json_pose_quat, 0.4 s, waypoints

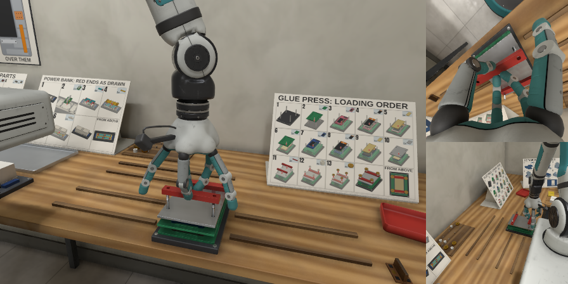R 222 -349 111, 0 0 -100, 100 -2 0, 15, tips 0 -17 146, 90 -29 145, 8 11 146, -9 11 146, -89 -29 145. Base. Camera -199 -474 361, 93 19 -32, 21 -98 4
{"arm": {"position": [0.222, -0.349, 0.111], "rotation": [0.001, -0.715, -0.699, 0.000], "gripper": 0.015, "thumb": [0.000, -0.017, 0.146], "index": [0.090, -0.029, 0.145], "middle": [0.008, 0.011, 0.146], "ring": [-0.009, 0.011, 0.146], "little": [-0.089, -0.029, 0.145]}, "base": [0.000, 0.000, 0.000]}

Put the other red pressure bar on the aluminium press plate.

{"arm": {"position": [0.222, -0.349, 0.103], "gripper": 0.000, "thumb": [0.000, -0.003, 0.138], "index": [0.090, -0.030, 0.145], "middle": [0.010, 0.001, 0.142], "ring": [-0.009, 0.002, 0.142], "little": [-0.090, -0.029, 0.145]}}
